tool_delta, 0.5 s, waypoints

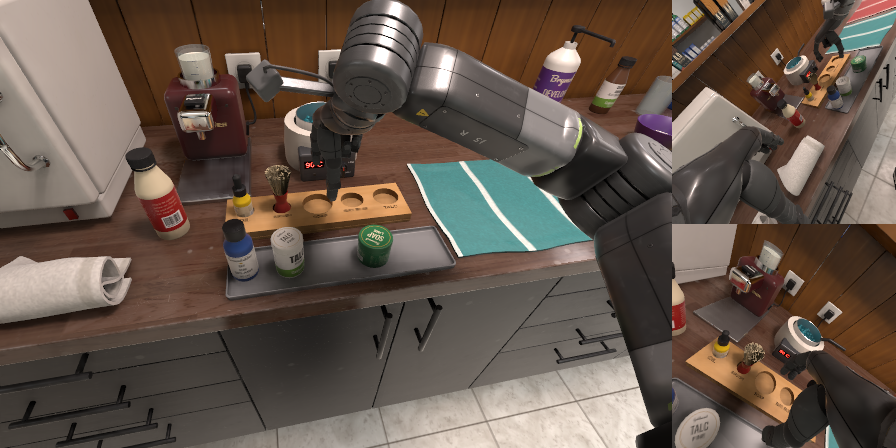R -9 287 407, -6 100 -1, -20 -1 98, 75, tips 15 2 124, 24 91 125, 7 92 125, -10 40 66, -22 39 59. L -391 178 158, 0 100 0, -28 0 -96, 96, tips 15 12 123, 21 -106 124, 4 -106 125, -13 -107 122, -28 -104 102. Base. Head -11 39. Camera 1331, 1 70 72, 100 -2 0

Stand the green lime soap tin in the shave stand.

R442443525501499500501t500499500i500500500m500500500r500500500l500500499
